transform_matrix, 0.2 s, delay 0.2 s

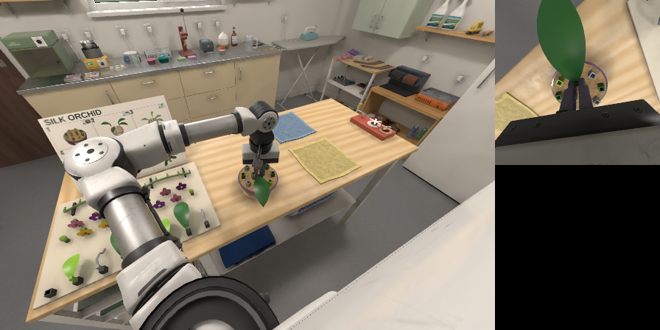R 601 -258 129, -1 1 -100, 38 92 1, 7. Base. Camera 242 -36 606, 62 -31 -72, -45 -89 0
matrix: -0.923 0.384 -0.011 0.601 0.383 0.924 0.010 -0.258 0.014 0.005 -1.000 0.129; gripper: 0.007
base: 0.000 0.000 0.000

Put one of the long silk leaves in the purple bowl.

matrix: -0.926 0.377 -0.009 0.602 0.377 0.926 0.006 -0.261 0.010 0.002 -1.000 0.120; gripper: 0.000
